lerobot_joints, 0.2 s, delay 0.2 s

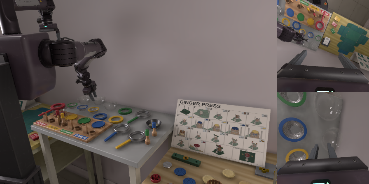R joints 87 5 -119 63 -54 -12 69, 626 -42 78, 38 -6 -92, 92 -12 38, 30. L joints 143 7 -145 63 -85 64 122, 567 186 496, 0 0 -100, 0 100 0, 110. Torso joints 918. Base. Camera -748 -776 636, 91 26 -33, 25 -97 -7
{"right_j1.pos": 86.8, "right_j2.pos": 5.1, "right_j3.pos": -119.2, "right_j4.pos": 63.5, "right_j5.pos": -54.2, "right_j6.pos": -11.7, "right_j7.pos": 69.4, "right_grip.pos": 27, "left_j1.pos": 142.9, "left_j2.pos": 7.1, "left_j3.pos": -144.8, "left_j4.pos": 63.1, "left_j5.pos": -84.7, "left_j6.pos": 64.3, "left_j7.pos": 121.8, "left_grip.pos": 100, "t1.pos": 917.6, "forward.pos": 0.0, "left.pos": 0.0, "turn_left.pos": 0.0}

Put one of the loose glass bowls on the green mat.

{"right_j1.pos": 82.7, "right_j2.pos": 2.4, "right_j3.pos": -120.6, "right_j4.pos": 55.8, "right_j5.pos": -50.8, "right_j6.pos": -10.4, "right_j7.pos": 65.9, "right_grip.pos": 27, "left_j1.pos": 142.9, "left_j2.pos": 7.1, "left_j3.pos": -144.8, "left_j4.pos": 63.1, "left_j5.pos": -84.7, "left_j6.pos": 64.3, "left_j7.pos": 121.8, "left_grip.pos": 100, "t1.pos": 917.6, "forward.pos": 0.1, "left.pos": 0.0, "turn_left.pos": 0.0}
